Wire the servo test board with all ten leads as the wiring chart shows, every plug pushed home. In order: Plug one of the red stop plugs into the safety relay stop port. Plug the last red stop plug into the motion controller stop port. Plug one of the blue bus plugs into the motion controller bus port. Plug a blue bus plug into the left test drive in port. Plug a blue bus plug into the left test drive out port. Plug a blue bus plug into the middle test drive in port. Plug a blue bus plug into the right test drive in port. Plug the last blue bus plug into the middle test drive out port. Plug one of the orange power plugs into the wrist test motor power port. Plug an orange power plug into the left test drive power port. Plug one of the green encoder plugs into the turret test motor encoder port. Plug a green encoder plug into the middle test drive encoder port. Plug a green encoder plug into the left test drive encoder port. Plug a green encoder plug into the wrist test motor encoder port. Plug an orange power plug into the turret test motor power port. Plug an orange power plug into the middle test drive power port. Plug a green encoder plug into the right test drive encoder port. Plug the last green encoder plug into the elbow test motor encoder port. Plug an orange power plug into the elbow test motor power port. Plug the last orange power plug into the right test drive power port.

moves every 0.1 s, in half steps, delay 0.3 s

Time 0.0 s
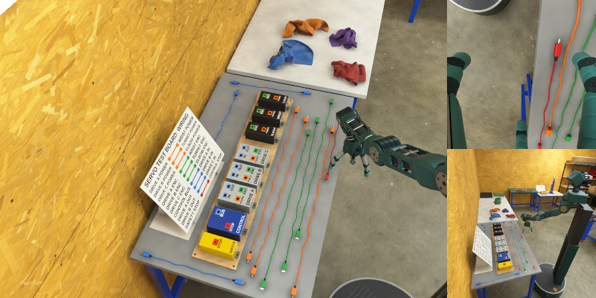C551 R616865518500600500432500573148t500416653i573542653m427542653e623786471

hold
R503498503501496498500t500506500i495497500m505497500
R506496508501488496500t500512500i490494500m510494500
R512492516506478494500t500511500i490494500m510494500
R520488523514466490500t500509500i491495500m509495500
R527484527517456484500t500506500i491495500m509495500
R529480528518450482500t500505500i491495500m509495500
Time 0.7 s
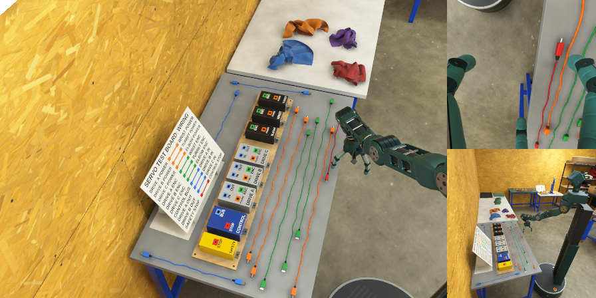C551 R617864519502600501428501569134t500425653i565537653m435537653e623786471

R531476530520448481500t500505500i491495500m509495500
R532476531519448479500t500507500i491495500m509495500
R533476529520446477500t500508500i490494500m510494500
R532476526520446477500t500508500i490494500m510494500
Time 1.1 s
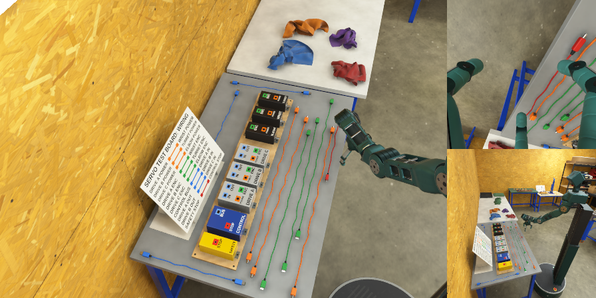C551 R623860525509598515409502542111t500434653i554531653m446531653e623794464

R532476524518448476500t500508500i490494500m510494500
R532474524518450474500t500508500i490494500m510494500
R532474524517450472500t500508500i489494500m511494500
R531474522517450472500t500510500i489494500m511494500
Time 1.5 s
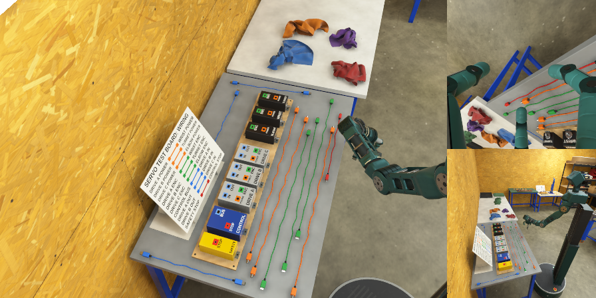C551 R630855532515593533401514505087t500443653i542525653m458525653e626803453

R532472520515450471500t500512500i489494500m511493500
R532472520516450469500t500512500i489493500m511493500
R530474519516454469500t500513499i495497499m505497499
R526476516515458471500t500513499i494497499m506497499
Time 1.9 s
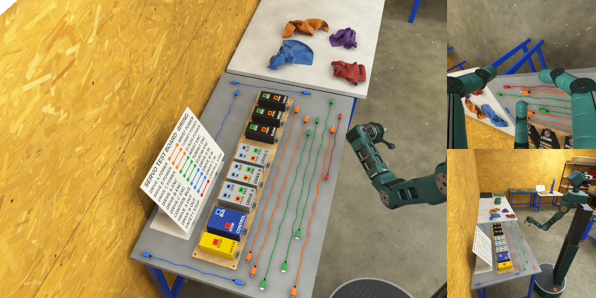C551 R636849538517585550410535472060t500455653i530517653m470517653e631810443

R521478513511468476500t500513500
R514484508507478483500t500504499i493496498m507496498
R507492504505488491500t500515493i477487488m523487488
Rt500502500i499500500m501500500
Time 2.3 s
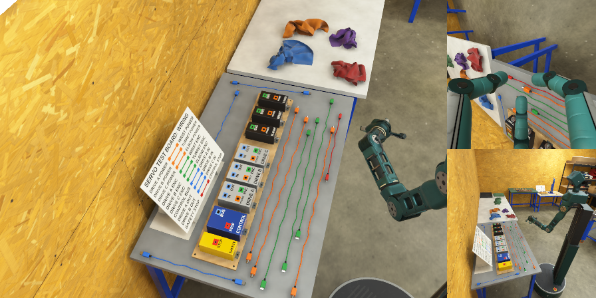C551 R642843542516576563433556451035t500471652i521512652m479512652e637814434

Rt500511497i491495495m510495495
R500502500500500500500t500494504i511506506m489507506
Rt500496502
R500500500 B504500500
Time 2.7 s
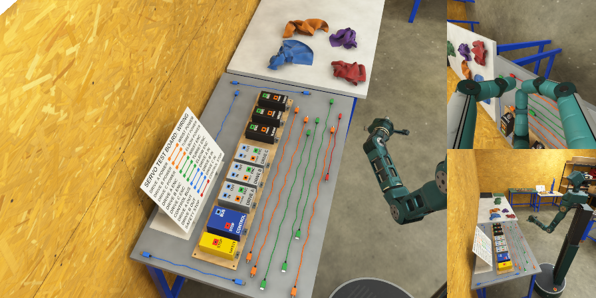C551 R644841543516573567441561447012t500481650i510506648m490506648e639815431

B515500499
B529500498
B543500497
B553500496
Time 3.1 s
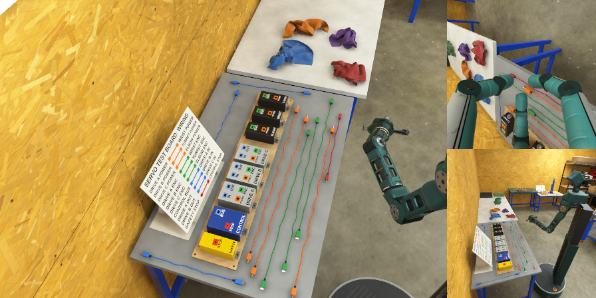C551 R643841544516573567441561447026t500478652i518510653m482510653e638815431

B559500495
B561500494
B558500495
B553500495
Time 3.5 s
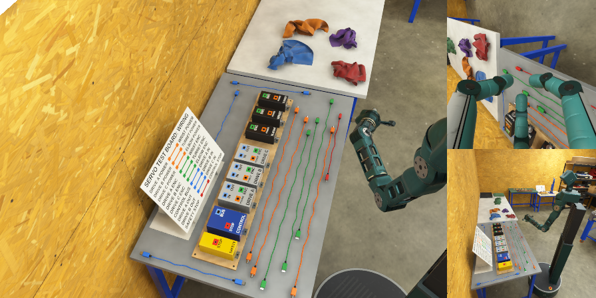C551 R631841558516573567440561448027t500478652i518511653m481511653e627815444

B543500496
B531500497
B517500499
hold
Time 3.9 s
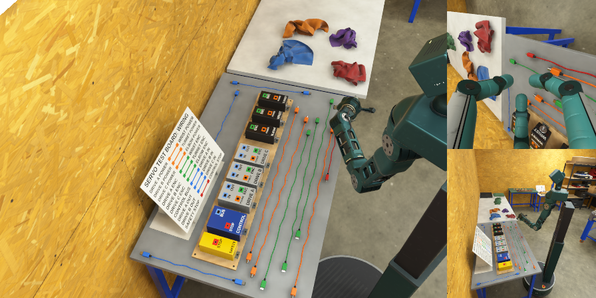C551 R617842576517573566440561449027t500478652i518511653m481511653e611815462

hold
hold
hold
hold
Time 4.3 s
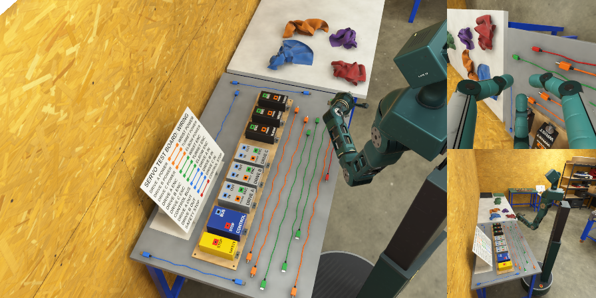C551 R614842581518573566439561449027t500478652i518511653m481511653e606815469

hold
hold
hold
hold
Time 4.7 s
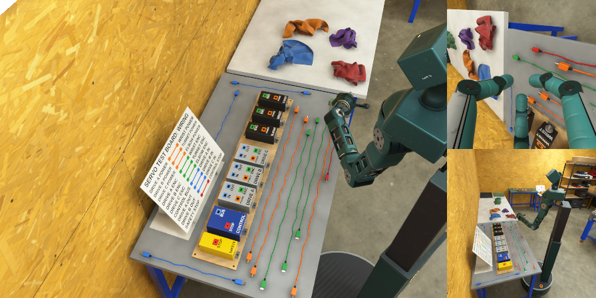C551 R614842581518573566439561449027t500478652i518511653m481511653e606815469

R500504500
R499516502e500516500
R499532502e500534500
R500544500e500544500
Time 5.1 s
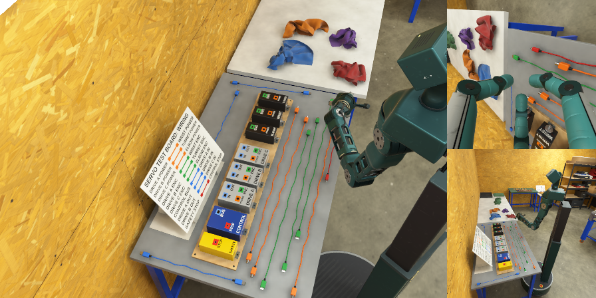C551 R614841580517573566439561449027t500478652i518511653m481511653e606815469

R501554498e501544498
R501552498e501542498
R500544500e500542500
R498538501e500542500
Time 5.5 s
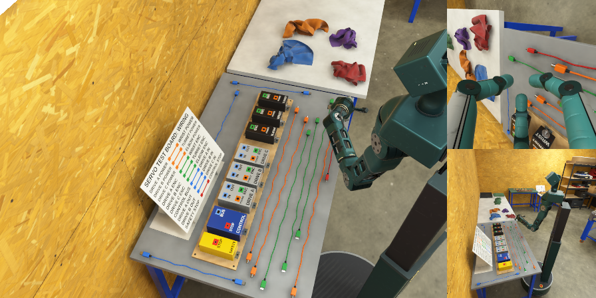C551 R614849581518573566439561449027t500478652i518511653m481511653e606821469

R498540499e500542500
R500540500e500542500
R500542500e500542500
R500538500e500542500
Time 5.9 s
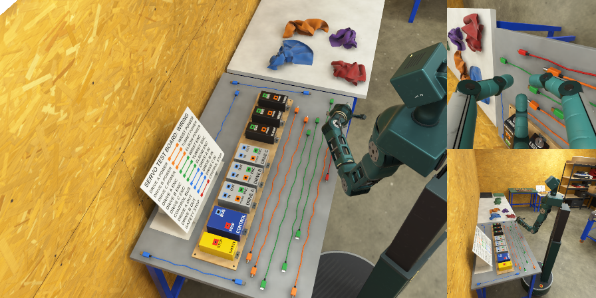C551 R614859581518573566439561449027t500478652i518511653m481511653e606830469

R500530500e500542500
R500516500e500526500
hold
hold
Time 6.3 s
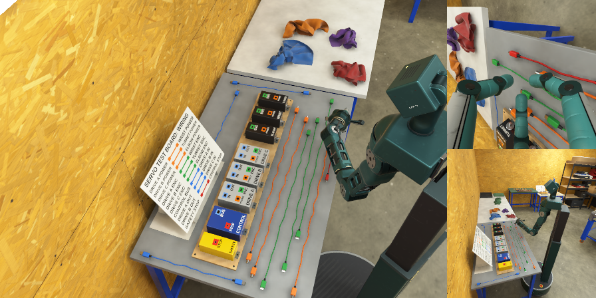C551 R614867580517573566439561449027t500478652i518511653m481511653e606839469

hold
hold
R504500507500498494500
R507500519502494488500
R512500535502488480500
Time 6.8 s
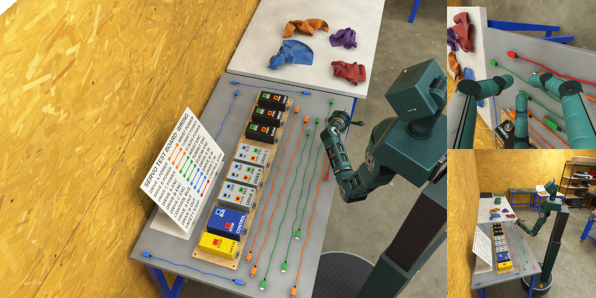C551 R614868580517573566439561449027t500478652i518511653m481511653e606842469

R515504546502482473500
R519514554501476469500
R522526557499474468500
R519536548496478474500
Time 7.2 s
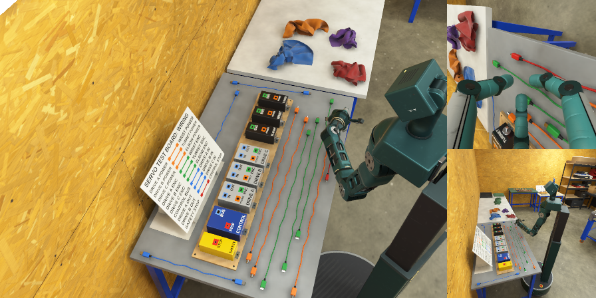C551 R615868584521571568447566447027t500478652i518511653m481511653e606842471

R515538534493482483500
R509532517494488492500
R504522507495494496500
R502512501
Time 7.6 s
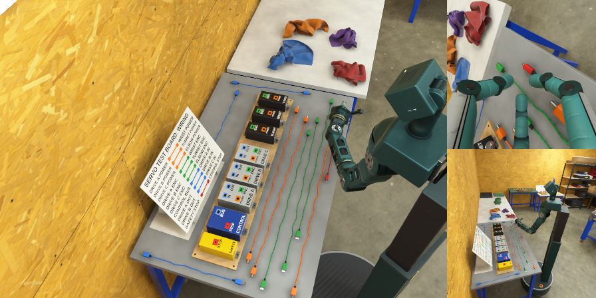C551 R620873596524567571472574439027t500478652i518511653m481511653e607838479

hold
hold
hold
R502502507
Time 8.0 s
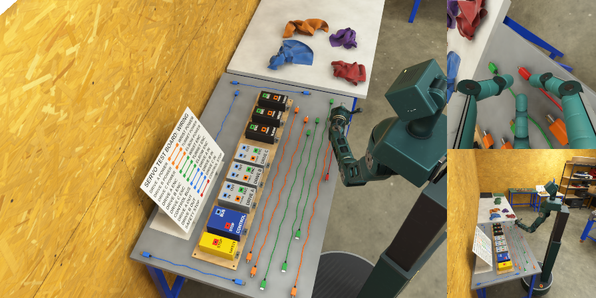C551 R621878598523568569479573435027t500478652i518511653m481511653e608837483

R504506514
R508512521500502500500
R509518526502504501500
R509518526
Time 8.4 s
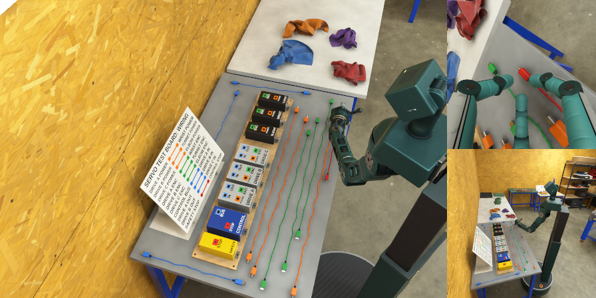C551 R621879599523568569479573435027t500478652i518511653m481511653e608837483

R507516519500502500500
R503516509
R501514504
R499512502
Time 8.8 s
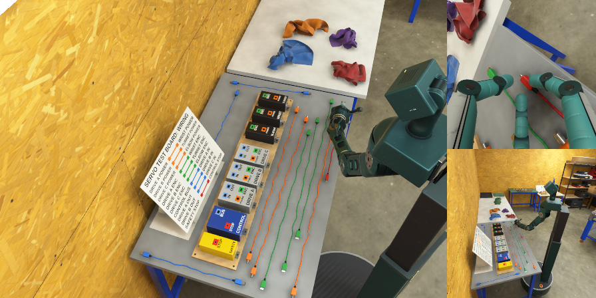C551 R623882604524568569478574436027t500478652i518511653m481511653e608832491

R501506502
hold
R500502500
hold
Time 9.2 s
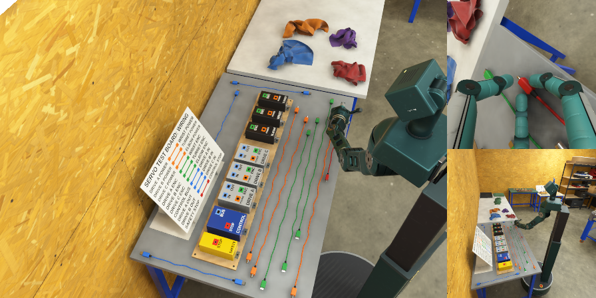C551 R623885605524568569477573436027t500478652i518511653m481511653e608829495

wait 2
Ri501501500
R500502500
R500504500m499501500
hold
R500506500
hold
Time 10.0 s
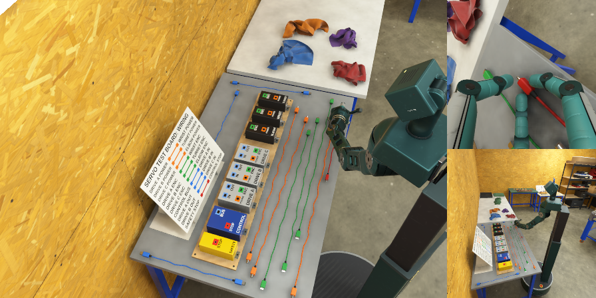C551 R623885606524568569477573436027t500478652i518511652m482511653e608829496

hold
Ri502501500m498501500
R500502500
R500500500
Rt500502500i500500501m500500501
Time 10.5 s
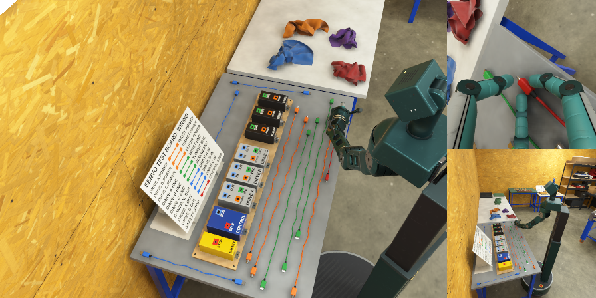C551 R623885606524568569477574436027t500478652i518511652m482511652e608828496

Rt500504500i498499501m502499501
R501502498i497498501m503498501
R500506500t500504500i496498500m504498500
R500506500t500502500i497498499m503498499
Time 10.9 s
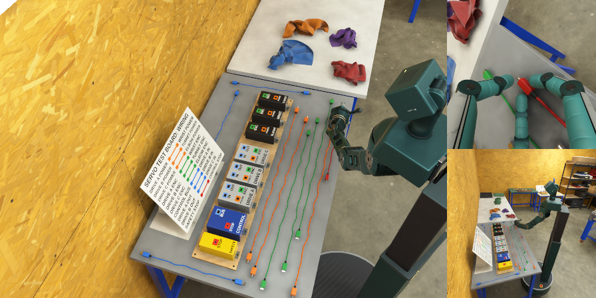C551 R623885606524568569477573436026t500479652i518511652m482511652e608829496

Rt500508497i490494495m510494495
Rt500514493i482490490m517490490
Rt500514493i482490489m518490489
Rt500509495i482489488m518489488
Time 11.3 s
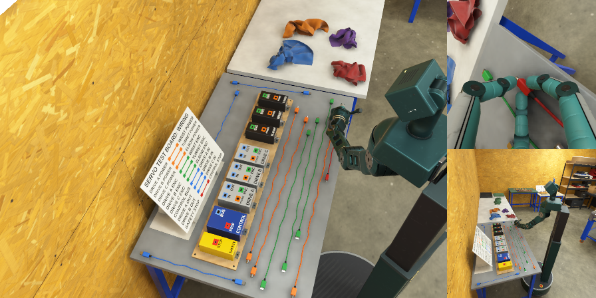C551 R623886605524568569477573436016t500484652i514508652m486508652e608828496

Rt500505497i480488486m520488486
Rt500503498m521488486
hold
R501492498
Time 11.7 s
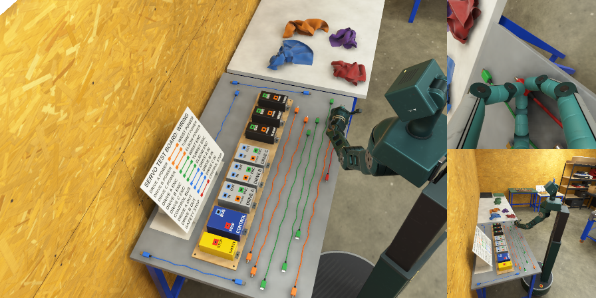C551 R623886605524568569477573436004t500497646i512507651m488507651e608829496

R499484496i479488486
R498474493m521489486
R495464490m521489486
R495458488i479489486m521489486
R495458488t500502499i479489486m521489486
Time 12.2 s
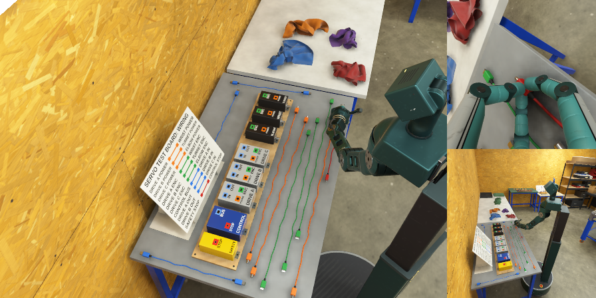C551 R623885605524568569477573436004t500497645i512507651m488507650e608830494

R495468490i479489486m521489486
R496478493i479489486m521489486
Ri479489486m521489486
Ri479489486m521489486
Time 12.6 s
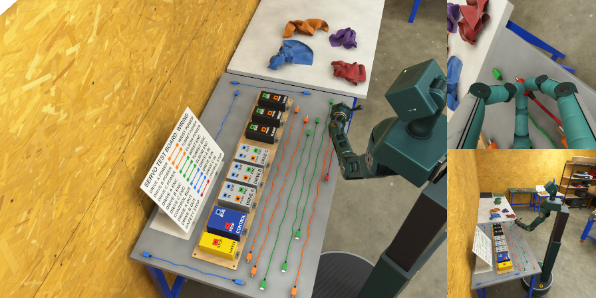C551 R623877603524568569477573436004t500497645i512507651m488507650e608834488

Ri479489486m521489486
Ri479489486m521489486
Ri478489486m521489486
R501496498502500501500i478489486m521490486
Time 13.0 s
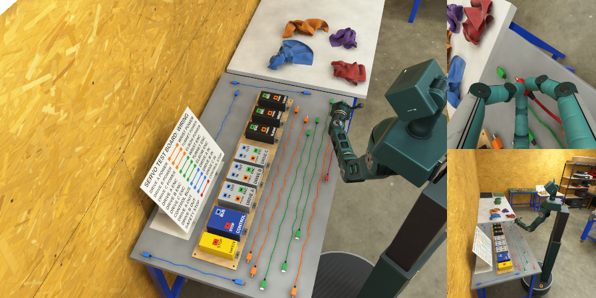C551 R622874602524568569477573436004t500497645i512507651m488507650e608835486

R499494496504500501500i478489485m522490486
R498494493508500502500i478489485m522490486
R498490493510500503500i478490486m522490486
R497486491511500504500i478490486m522490486
R497486489513500506500i478490486m522490486
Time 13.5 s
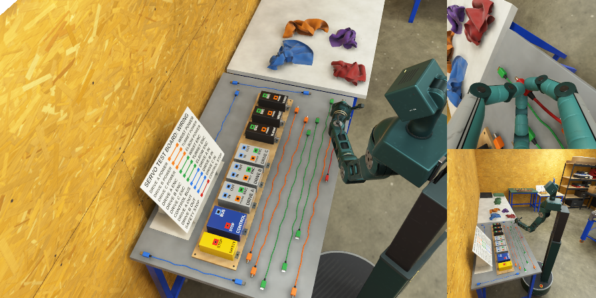C551 R622873601524567570477574437004t500497645i512507651m488507650e608836485

R496484486517500507500i478490486m522490486
R495480484521500506500i478490486m522490486
R494476479525498508500i478490486m522490486
R494474477526498510500i478490485m522490485
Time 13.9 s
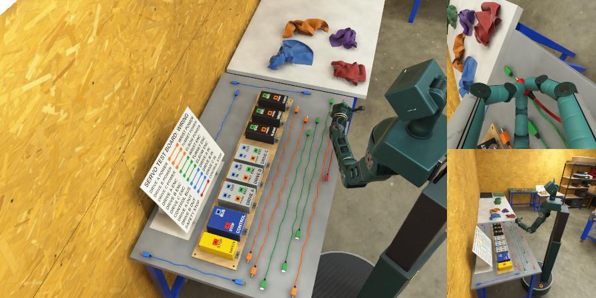C551 R621870600522561576474579444004t500497645i512507651m488507650e608838481

R494470477528498513500i478490485m522490485
R492468477531496516500t500501500i478490486m522490486
R493466475534492519500i478490485m522490486
R492466472535492521500i478490485m522491485
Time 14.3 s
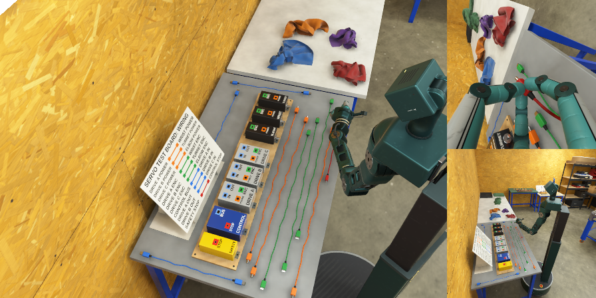C551 R620865595517548586469585458004t500497645i512507651m488507650e609841474

R492462472537490524500i478490485m522491485
R492464472536488526500i477490485m522491485
R494464473536486528500i477490485m522491486
R493464475537484530500i477490485m523491486
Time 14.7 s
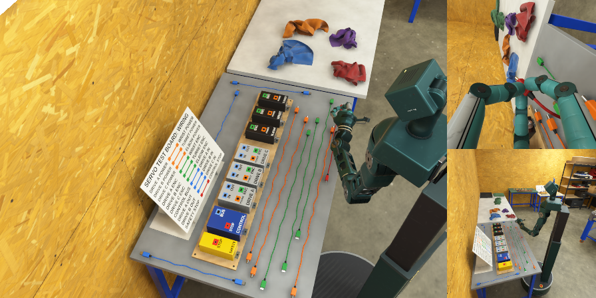C551 R618857590507528596458588478004t500497646i512507651m488507650e610843467

R493466475536482534500i477491485m523491486
R493468475533482537500i477491485m523491486
R494468477532480539500i477491485m523491485
R494468477531478541500i477491485m523491485
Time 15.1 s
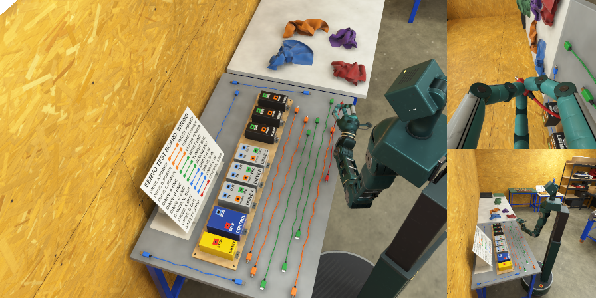C551 R616848584494502600441581495004t500497646i512507651m488507650e610844463

R494468479531478543500i477491485m523491485
R494472479528476544500i477491485m523491485
R493472481528474544500i477491485m523491485
R493474481528474546500i477491485m523491485
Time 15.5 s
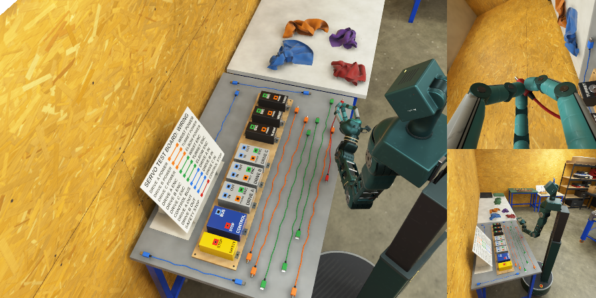C551 R615841579482476595421561501004t500497646i512507651m488507650e611844462

R493476483525474547500i477491485m523492485
R495478484523474547500i477491485m523492485
R495478484523472547500i477491485m523492486
R493478483525472547500i477491485m523492486
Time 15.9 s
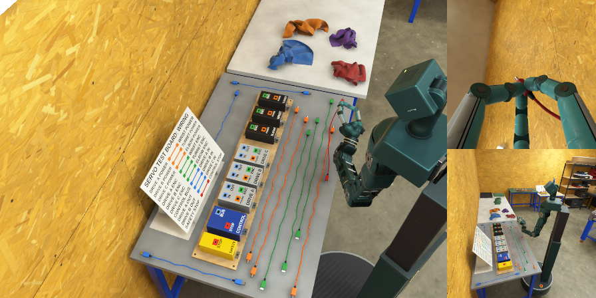C551 R613834575478450584405532494004t500497646i512507651m488507650e611844464

R493480483523472547500i477491485m523492486
R493480483523472547500i477491485m523492486
R493480483523472547500i476491485m523492486
R493480483526472546500i476491485m523492486
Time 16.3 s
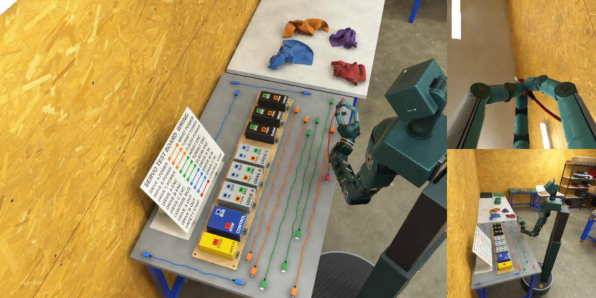C551 R612829571483430569403500477004t500497646i512507651m488507650e609843466

R492482485526472546500i476491485m523492485
R492482485526472546500i476491485m524492485
R491482483526472546500i476491484m524492485
R491482483526472544500i476491484m524492485
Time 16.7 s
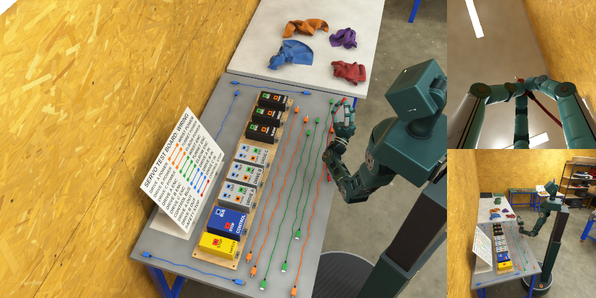C551 R611825567498415553415474455004t500497646i512507651m488507650e607843468

R491482483526472544500i476491485m524492485
R490482484528474546500i476491485m524492485
R490482484528474546500i476491485m524492485
R491482483528474544500t500501500i476491485m524492485
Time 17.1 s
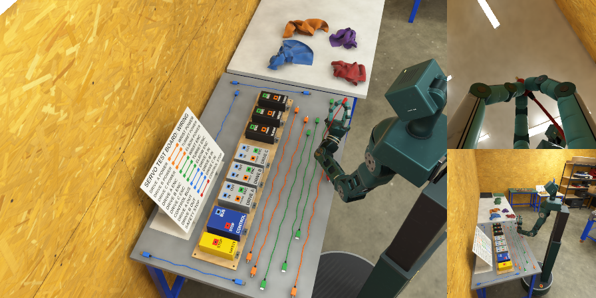C551 R610821563518409538438459433004t500497646i512507650m488507650e605842469

R491482483530476545500i476491484m524492485
R491480483530478545500i476491484m524492485
R490480484529478542500i476491484m524492485
R492482485527480542500i476492484m524492485
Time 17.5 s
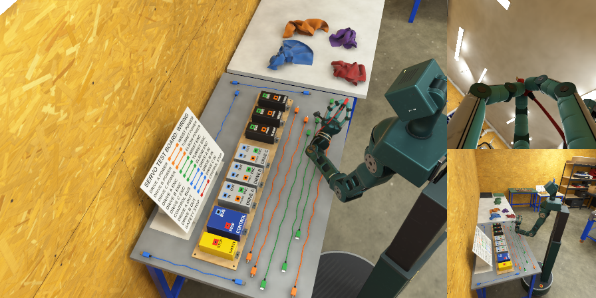C551 R609817559543413526467459415004t500497646i512507651m488507650e601842470

R494484486526482537500t500500499i476492484m524492485
R494486486523484534500t501500500i476492485m524492485
R493488488520486531500i477492485m524492485
R495488490518488529500i477492485m523493485
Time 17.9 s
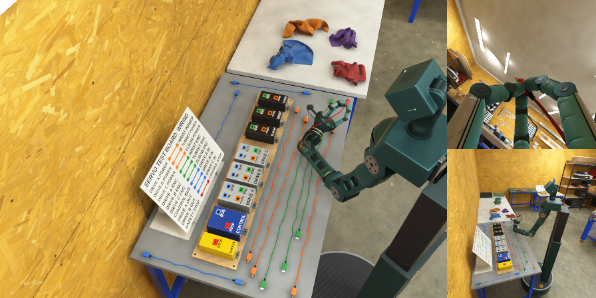C551 R608814555566426517492471405004t500497646i512507650m488507650e598841470

R496488493518490524500i477492485m523492485
R498490493515490519500i476492485m524492485
R496492493512492516500i476492485m524493485
R498494493509494513500i477492485m523493486
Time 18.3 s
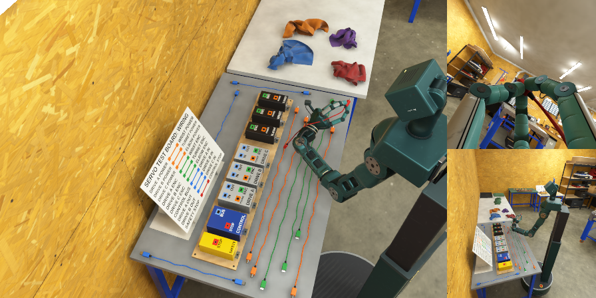C551 R607812553579441514507485401004t500496646i512507650m488507650e596841470

R499496496507496511500i477492485m523493486
R499498498504498507500i476492485m524493485
R498498499503498505500i476492485m524493485
R500498500i476492485m524493485
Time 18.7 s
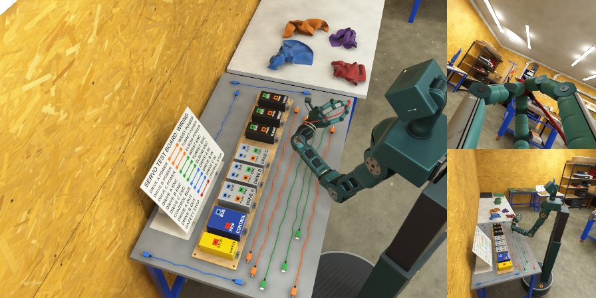C551 R607810551585449514514495401004t500496646i512507650m488507650e595841469

Ri476492485m524493485
Ri476492485m524493486
Ri476492485m524493486
Ri476492485m524493486
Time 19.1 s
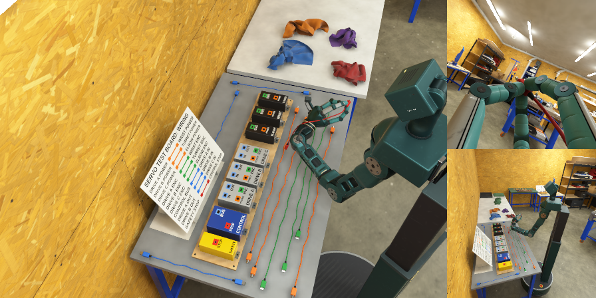C551 R607810551586451514515497401004t500496646i511507650m488507650e595841469

Ri476492485m524493485
Rt500499501i476492485m524493485
Ri476492485m524493485
R501498498501500502500i476492485m524493485
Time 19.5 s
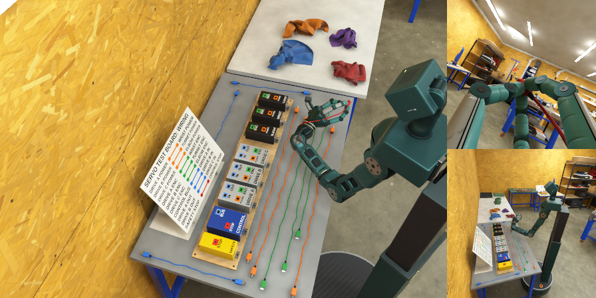C551 R607810551586451514515497401004t500496646i511507650m488507650e595841469

R499498498503500505500i476492485m524493485
R497496497505498510500i476492485m524493485
R497494495507496512500i476492485m524493485
R498490493510496516500i476492485m524493485
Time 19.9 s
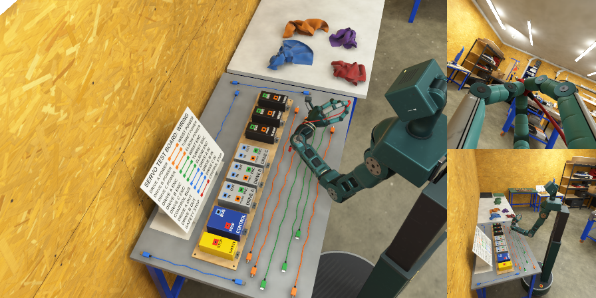C551 R607810551587452514515498401004t500496647i511507650m488507650e595841469

R497490491511496520500i476493485m524493485
R495488490513496525500i476493485m524493485
R493486488516496530500i476493485m524493485
R494484486517496534500i476493485m524493485
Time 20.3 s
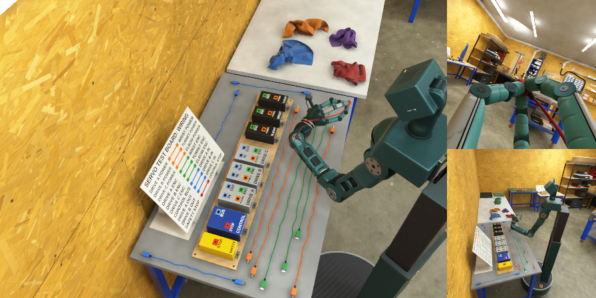C551 R606809550591460514517505402004t500496647i511507650m488507650e594840470

R495482484518496537500i476493485m524493485
R493478483521496542500i476493485m524493485
R493476481521496546500i476493485m524493485
R492474479523496549500i476493485m524493485
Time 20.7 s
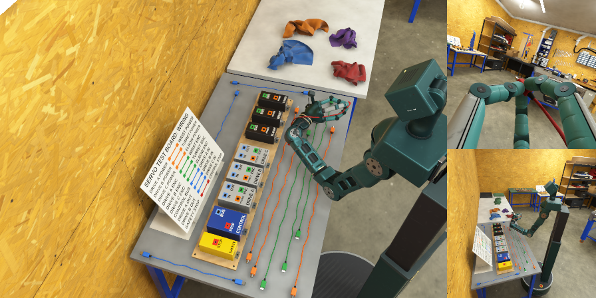C551 R605807547597480513517520404004t500496647i511507650m488507650e591839471

R493474475522498553500i476493485m524493485
R493472475521498555500i476493485m524493485
R493472475520498556500i476493485m524493485
R493468475519498554500i476493485m524493485
